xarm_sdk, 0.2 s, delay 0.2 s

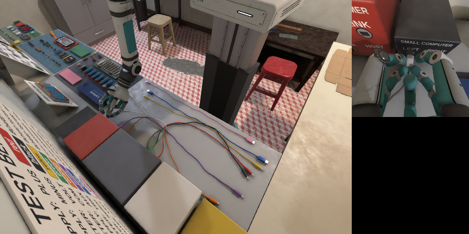R 619 -197 47, 78 9 -62, -39 -70 -59, 22, tips 0 -29 146, 28 -9 147, 5 5 146, 12 -17 93, -10 -7 146. Base. Camera 717 393 669, -40 -44 -80, -72 70 -3
arm.set_servo_cartesian([619.0, -197.2, 47.0, -136.2, -30.8, -55.0])
arm.set_gripper_position(120)
arm.move_thumb(0.0, -28.7, 146.3)
arm.move_index(27.8, -8.9, 147.0)
arm.move_middle(5.5, 5.0, 145.6)
arm.move_ring(12.4, -17.3, 93.0)
arm.move_little(-9.7, -7.0, 146.5)
base.move(0.0, 0.0, 0.0)

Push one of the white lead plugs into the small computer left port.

arm.set_servo_cartesian([620.7, -197.4, 47.2, -136.1, -30.9, -55.1])
arm.set_gripper_position(105)
arm.move_thumb(0.0, -28.8, 146.3)
arm.move_index(28.1, -9.0, 147.4)
arm.move_middle(-2.8, 1.9, 141.7)
arm.move_ring(12.3, -17.3, 93.2)
arm.move_little(-9.4, 2.7, 146.1)
base.move(0.1, 0.0, 0.0)
